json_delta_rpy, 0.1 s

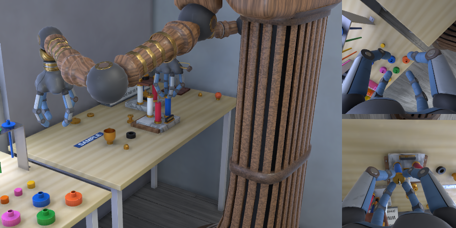R 535 -165 150, -1 8 -100, 61 79 6, 34, tips 0 -27 178, 27 0 178, 0 27 178, -27 0 178. L 445 561 268, 0 0 -100, 0 -100 0, 69, tips 0 45 179, 44 0 179, 0 -44 179, -44 0 179. Base. Camera -778 1442 874, 58 -72 -37, -77 -63 2

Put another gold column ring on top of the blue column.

{"right": {"position": {"x": 0.0, "y": 0.1, "z": 1.2}, "grip": 0.19, "middle": {"middle_x": -0.2, "middle_y": 2.1, "middle_z": 0.6}, "ring": {"ring_x": -1.9, "ring_y": 0.0, "ring_z": 0.5}}, "left": {"grip": 0.36}}
